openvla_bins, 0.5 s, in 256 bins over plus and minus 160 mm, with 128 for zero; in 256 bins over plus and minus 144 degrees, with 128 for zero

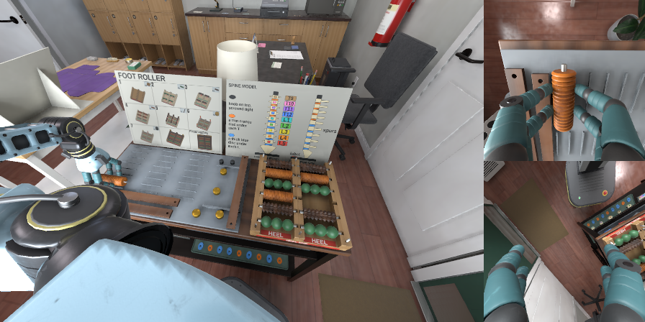R 397 204 201, 0 66 75, -74 -51 44, 112, tips 19 -66 131, 19 66 131, -19 66 131, -19 -66 131. L -476 62 620, 0 66 75, 16 -74 65, 28, tips 19 21 130, 19 -23 131, -19 -23 131, -19 21 131. Base. Head 33 49. Camera 549, 0 -66 -75

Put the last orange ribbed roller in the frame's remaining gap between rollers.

128 128 128 128 128 128 255 128 128 128 128 128 128 128 128 128 128 128 128 187 103 94 128 128 128 31 128 128 128 128 128 128 128 128 128 128 128 128 128 128 128 128 128
